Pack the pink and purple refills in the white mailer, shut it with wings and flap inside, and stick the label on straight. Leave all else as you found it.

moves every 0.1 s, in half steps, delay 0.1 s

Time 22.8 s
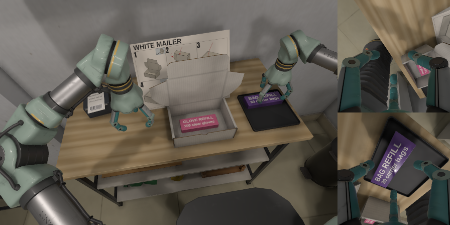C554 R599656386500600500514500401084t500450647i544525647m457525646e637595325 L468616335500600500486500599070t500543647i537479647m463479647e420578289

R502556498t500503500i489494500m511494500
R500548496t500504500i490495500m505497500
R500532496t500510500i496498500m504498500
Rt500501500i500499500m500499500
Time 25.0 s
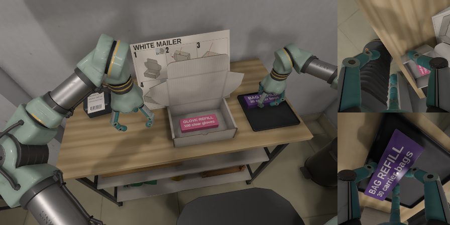C554 R599663384500600500514500401054t500453647i522519644m478519644e638599325 L468616335500600500486500599070t500543647i537479647m463479647e420579289

R487404437e527458481
R470402424
R451408415
R427422416i494487496m506487496
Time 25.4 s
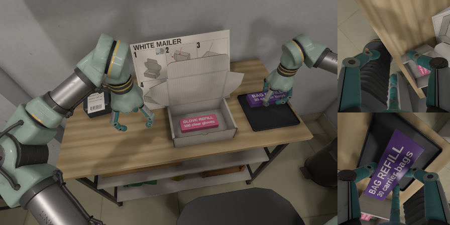C554 R596648374500600500513500401054t500453647i522519644m478519644e643592321 L468615334500600500486500599070t500543647i537479647m463479647e420578289

R406436425
R385458442
R372474459
R364490471
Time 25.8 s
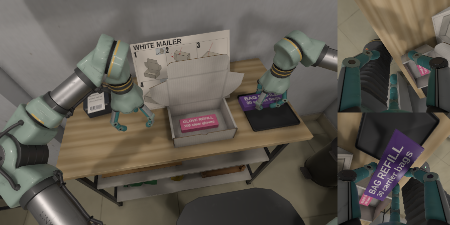C554 R579640363500600500513500401054t500453647i522519644m478519644e637588324 L468616335500600500486500599070t500543647i537479647m463479647e420578289

R361496478
R361496480t500520496i493486496m506486496
R361496480
R361496480
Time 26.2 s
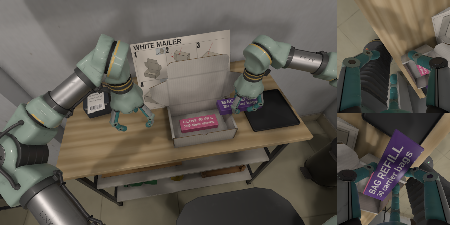C554 R556640360500600500513500401054t500453647i522519644m478519644e620587331 L468616335500600500486500599070t500543647i537479647m463479647e420578289

R363498479
R367502483
R375508487
R397516492i495486496
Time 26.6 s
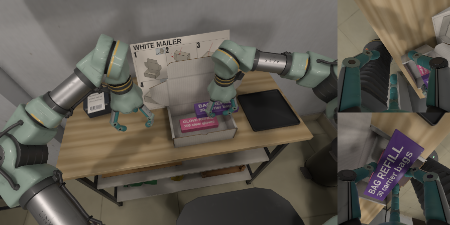C554 R534641358500600499513499401054t500453647i522519644m478518644e600587335 L468616335500600500486500599070t500543647i537479647m463479647e420578289

R422522496
R456518498
hold
hold
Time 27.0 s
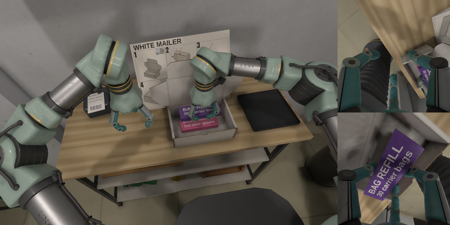C554 R523644358500600500513500401054t500453647i522518644m478518644e591589336 L468616335500600500486500599070t500543647i537479647m463479647e420578289

hold
hold
hold
hold
hold
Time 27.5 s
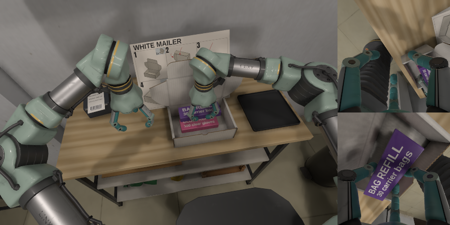C554 R523644358500600500513500401054t500453647i522518644m478518644e591590336 L468616335500600500486500599070t500543647i537479647m463479647e420578289

R504496500
hold
Ri495485496m505486496
R504496498
hold
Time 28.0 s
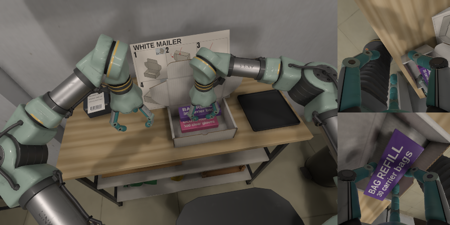C554 R524644358500600500513500401054t500452647i522518644m478518644e591590336 L468616335500600500486500599070t500543647i537479647m463479647e420578289

hold
R504518498
R504542498
R504566498
R504570500e498558506
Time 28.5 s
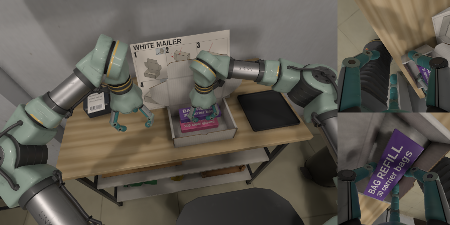C554 R524649358500600500513500401054t500452647i522518644m478518644e591593336 L468616335500600500486500599070t500543647i537479647m463479647e420578289

R504562500
R502546500
R502526498
hold
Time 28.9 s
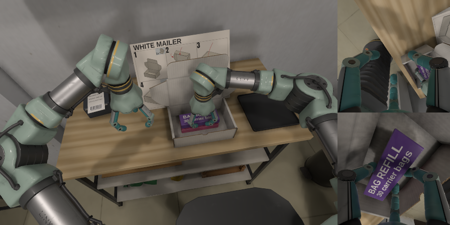C554 R524658358500600500513500401054t500452647i522518644m478518644e591600337 L468616335500600500486500599070t500543647i537479647m463479647e420578289

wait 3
Rt500511499i497494499m503495499
Rt500499500i499500500m501500500
Rt500499500i501501500m499501500
R502496498t500498500i503501500m497501500
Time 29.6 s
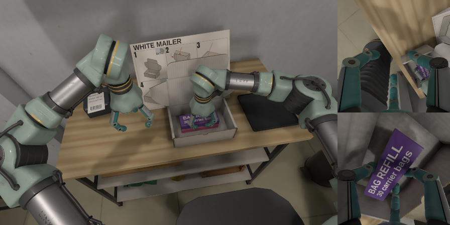C554 R524659358500600500513500401057t500450647i522519645m478519644e591600337 L468616335500600500486500599070t500543647i537479647m463479647e420578289

Rt500497500i504501500m496501500
Rt500493500i513505501m487505501
Rt500488500i524509501m476509502
Rt500493500i520507501m480507502
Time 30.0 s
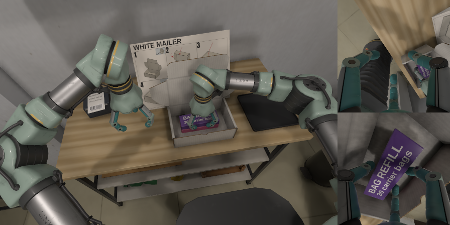C554 R524659358500600500513500401079t500443647i535524646m465524646e591600337 L468616335500600500486500599070t500543647i537479647m463479647e420578289

Rt500499500
Rt500504500i504501500
Rt500505500m498500500
R502496498
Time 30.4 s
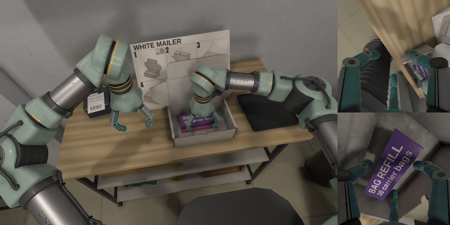C554 R524659358500600500513500401095t500443647i547528646m453528647e591600337 L468616335500600500486500599070t500543647i537479647m463479647e420578289

R504488496
R504478496
R504454492
R504428492
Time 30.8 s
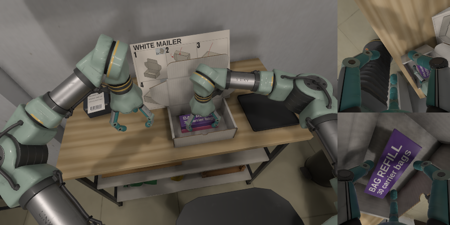C554 R524656358500600500514500401094t500444647i547528646m453527647e592599337 L468616335500600500486500599070t500543647i537479647m463479647e420578289

R516402493502504502500 L506496504504496498500
R534388500506512508500 L511494515508490494500
R563388509511520513500 L520492533515480489500
R585396517517528519500 L529490549521472485500
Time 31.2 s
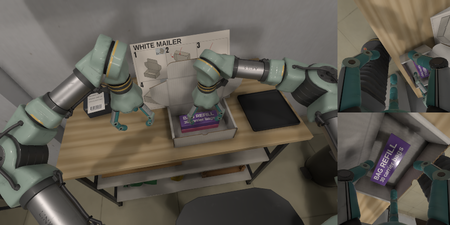C554 R528640358497600503509503400094t500444647i547528646m453527647e597589336 L469615337503600503482497598070t500543647i537479647m463479647e420580290

R603406522519532523500 L535490556525466483500
R610410526521536525500 L535490560527464482500
R612414526519536525500 L535490560529462482500
R610412528521536525500 L533488562529462482500
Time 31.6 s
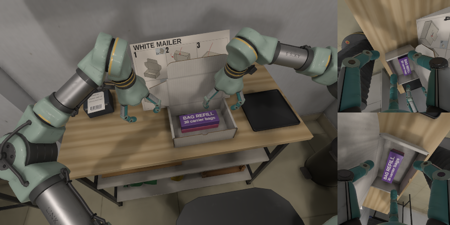C554 R544625363485598516488514402094t500444647i547528646m453527647e618584331 L475614347510598519462486592070t500543647i537479647m463479647e421585293

R600420539519534523500 L538490572527466483500
R581434560517528519500 L541492588521474485500
R556454575511520513500 L539494596513482489500
R528476581 L535496590508492496500
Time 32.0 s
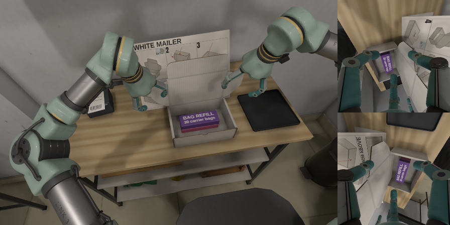C554 R558614371478593529470521407094t500444647i547528646m453527647e631583326 L481613361514593533446479582070t500543647i537479647m463479647e426589299

R511490563 L524498567
R500496536 L512498535
hold
hold
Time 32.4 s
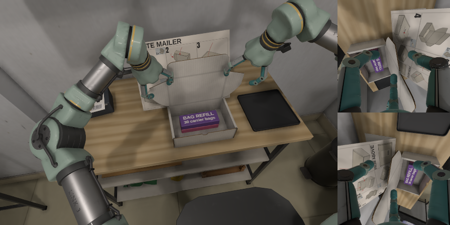C554 R560613380477593529468521408094t500444647i547528646m453527647e629582327 L484613370514593534445479581070t500543647i537479647m463479647e432588303

hold
hold
hold
hold
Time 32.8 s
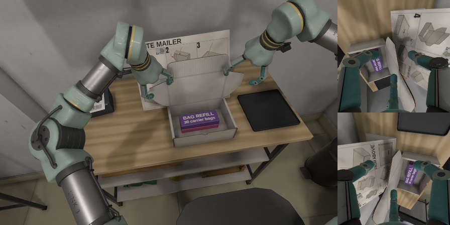C554 R560613380477593530468522408094t500444647i547528646m453527647e629582327 L484613370514593534445478581070t500543647i537479647m463479647e432588303

hold
R498498496
hold
hold
hold
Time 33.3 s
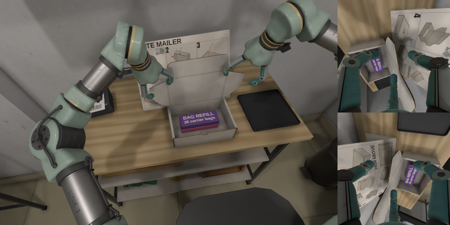C554 R559613380477593530468522408094t500444647i547528646m453527647e629582327 L484613370514593534445478581070t500543647i537479647m463479647e432588303

hold
R496526498500502500500t500508500i493495501m507496500 L504526498500496498500
R494552496498506502500t500511500i490494501m510494500e501546510 L508554498500494498500
R490568495496512504500t500510500i496497500 L512570497498488496500
R488560495496518506500t500504500i496497500m504497500 L514562499498482492500
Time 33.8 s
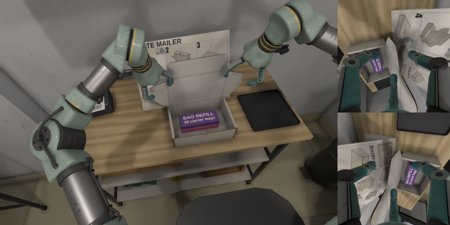C554 R559618380477593530466521408078t500453647i540523647m460523647e629587328 L485618369514593534444479580070t500543647i537479647m463479647e431593304

R488538493494526508500t500502499i497498499m502498499 L514538497497474490500
R487516491495530510500t500506498i490494498m508495498 L514516495495470488500
R487502491493534510500t500502500i498499500m503499500 L512500493495466488500
R489496491493534510500t500500501m499501501 L512494495495466486500
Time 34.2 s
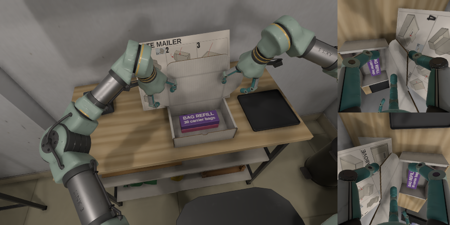C554 R557624379477593530453516413064t500459646i534520646m466519646e629592329 L487624370514593534432484571070t500543647i537479647m463479647e432597305

R490494493491534511500t500498501 L512494495495466486500
R491494490491534511500i502501500 L512496493495466486500
R491494488491534511500 L512494491495466488500e515514511
R493494486493534510500 L509494487495464488500
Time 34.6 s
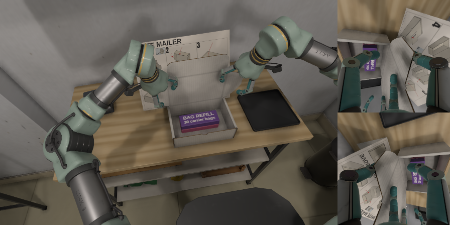C554 R555624378477593530436509423069t500457647i537521647m464521647e627592330 L489624369514593535418491557070t500543647i537479647m463479647e433598306

R493492484493534512500 L509492487495466488500
R493492484493534512500 L511492487493466486500
R491492484491534513500m498499500 L511492487495466486500
R491492484491536511500 L513492487493464486500
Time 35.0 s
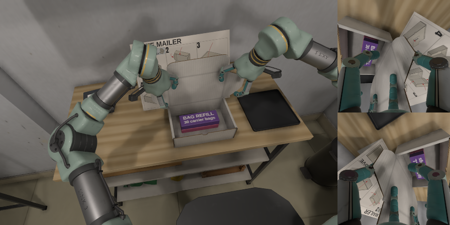C554 R554623376477593530423501437070t500456647i537521647m465522647e627594330 L490623367514593534409499541070t500544647i537479647m465477647e434600307

R491492484491536511500m497499500 L513492487495464486500t500499500m497502500
R491492486491536511500m496499499 L513492489495464486500t500498500m496502500
R489492487491536513500 L513492489495464486500e508496506
R487492487491536513500t500502499m495499499 L515492489495464486500t500498499m495502500e506492504
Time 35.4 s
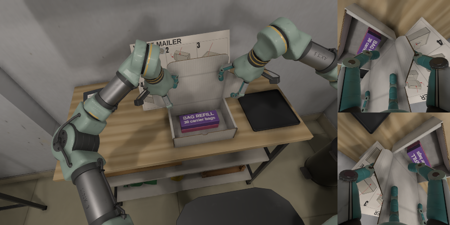C554 R552622374477593529412494453070t500456647i537521647m465522646e625594330 L492622366514593535403507522069t500544647i537479647m465478647e436601307

R483492485493536510500m495498500 L517492489495464486500
R483492483492530508500m495499500 L519492487495470488500t500498499m495501500
R485494477498512504500t500502500m495499501 L521494483498488496500e506492504
R487496475502492498500 L521498479500508504500t500497500m495500500e504486502
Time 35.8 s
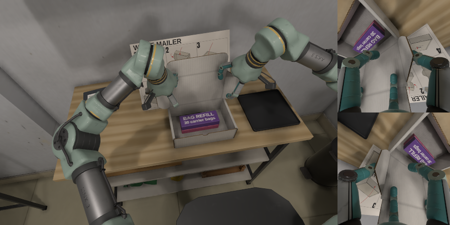C554 R550622372478593530405487470070t500456646i537521647m463520646e623594331 L495622364514593535401514504070t500544646i537479647m464480647e436599308

R488500471506476492500t500503500 L519500477503524510500
R490502470507468490500t500503500i499499500m500501500 L519502475505532512500m498499500
R490502472509464489500t500506499i494497499m508498499 L517502477505536512500t500497500i499501500m501499500
R491502474509464489500t500509499i490494498m513495498 L515502479505536512500t500495499i494503499m507502499
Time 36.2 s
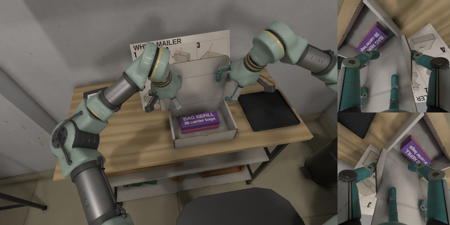C554 R548622368478593530409491459072t500455647i537521647m460521647e624594331 L498622361514593534402509515073t500545647i537479647m460479647e436597307

R491504476509464489500t500510498i490494498m512495498 L515502479505536514500t500491499i490506498m512505498
R491504478507464490500t500501500i505503501m497503501 L513502481507536514500i491505498
R491504478507464490500 L513502481507536514500
R491504480507464488500m491505501 L513502483507536512500t500495499i500500501m500500501
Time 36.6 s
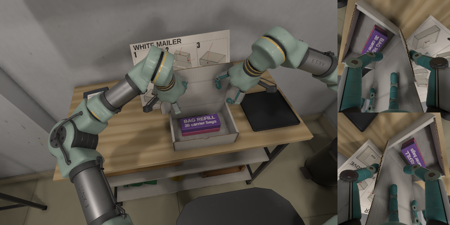C554 R547623365477593530418499442062t500456646i532518646m469519646e624593331 L500623358514593535406501534056t500542647i528484645m470484645e436596307

R491504480509464487500m493503500 L513504483505536512500t500501500i510494502m492495502
R493502482509464487500t500504500 L513504483505536514500
R493502482509464489500t500505500 L511504485505536514500
R495502484507464490500t500505500m497500501 L511502487505536514500
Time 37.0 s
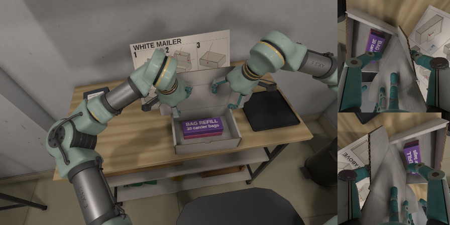C554 R546624362478593530432507427072t500455647i537521647m462523646e624591331 L502624356514593535415493552068t500545647i536479647m464480647e436595307

R493502486507464490500m500499501 L509502489505534512500
R493502490507466490500m502499500 L508502492505534512500t500498500
R491502490509466489500t500502499 L510502493507534512500
R492502492509466489500 L510502493505534514500
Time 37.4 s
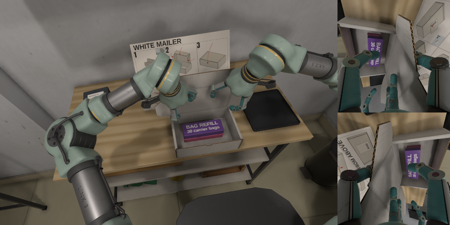C554 R545624360477593529448514416070t500458647i537521647m461522647e624591330 L503625355514593534427486567070t500544647i537478647m463479647e436594307

R492502492509466489500t500499500 L510502495505536514500t500498500
R494502494507466490500t500498500 L510502495505536514500
R498502494507466488500 L504502496507534512500
R500502496509466487500t500498500 L500502496507534512500
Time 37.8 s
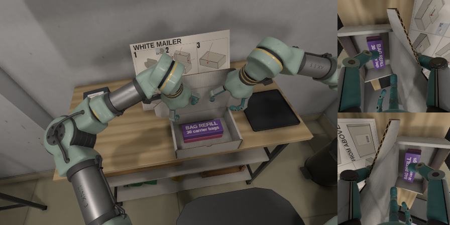C554 R544625360477593530466521408070t500457646i537521647m462522647e624590330 L505625354514593534443479580069t500543647i537478647m463479647e436592307

R500502496509466487500 L502502496505532512500
R498500496507470490500 L504500496505528514500
Rt500501500 L506500496503520512500
R492500494504488492500
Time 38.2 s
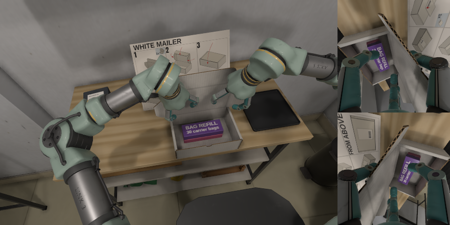C554 R545626360475592529481525405072t500455646i537521647m462522647e626590329 L503626354516592535456475586070t500543647i537478647m463479647e433593305

Rt500502501
L512498497
R490498495t500503501
Rt500503500 Lt500499499
R492496494500500494500t500509499i493496500m507496500 L508496498498500506500
